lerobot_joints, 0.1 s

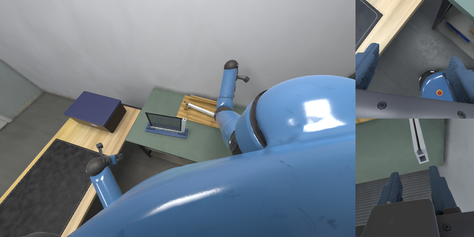R joints 41 36 71 -24 -105 -93, 449 -648 1055, -25 -30 -92, 72 -69 3, 40. L joints 8 -18 123 0 -80 158, 409 260 963, 42 6 -91, -21 -96 -16, 94. Torso joints 811. Base. Head -26 60. Camera 90 -30 1720, 45 -22 -87, -44 -90 0
{"right_j1.pos": 40.9, "right_j2.pos": 36.4, "right_j3.pos": 70.5, "right_j4.pos": -23.5, "right_j5.pos": -105.0, "right_j6.pos": -93.0, "right_grip.pos": 42, "left_j1.pos": 7.9, "left_j2.pos": -18.2, "left_j3.pos": 123.3, "left_j4.pos": 0.2, "left_j5.pos": -80.3, "left_j6.pos": 157.9, "left_grip.pos": 100, "t1.pos": 811.0, "forward.pos": 0.0, "left.pos": 0.0, "turn_left.pos": 0.0, "pan.pos": -26.2, "tilt.pos": 60.0}

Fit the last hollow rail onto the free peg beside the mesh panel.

{"right_j1.pos": 41.9, "right_j2.pos": 40.7, "right_j3.pos": 62.9, "right_j4.pos": -25.0, "right_j5.pos": -102.9, "right_j6.pos": -93.6, "right_grip.pos": 42, "left_j1.pos": 8.0, "left_j2.pos": -18.2, "left_j3.pos": 123.3, "left_j4.pos": 0.2, "left_j5.pos": -80.4, "left_j6.pos": 157.8, "left_grip.pos": 100, "t1.pos": 810.9, "forward.pos": 0.0, "left.pos": 0.1, "turn_left.pos": 0.0, "pan.pos": -26.2, "tilt.pos": 60.0}
